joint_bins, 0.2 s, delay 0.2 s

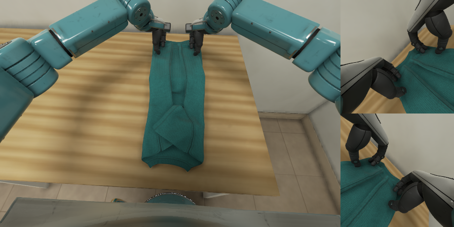R joints 89 18 -79 68 54 -62 46, 681 -64 881, -1 7 -100, 98 18 0, 27, tips 15 26 124, 21 68 126, 4 68 125. L joints 85 17 -71 68 49 -65 41, 684 68 882, 0 -7 -100, -98 19 -1, 28, tips 15 -26 125, 21 -69 125, 4 -68 125. Torso joints 230. Base. Camera 168 3 1267, 51 2 -86, 5 -100 0

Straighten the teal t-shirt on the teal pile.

127 128 128 127 128 129 128 76 128 127 128 127 128 128 128 128 128 127 128 128 127 128 129 128 75 128 128 128 128 128 128 128 127 128 128 128 128 128
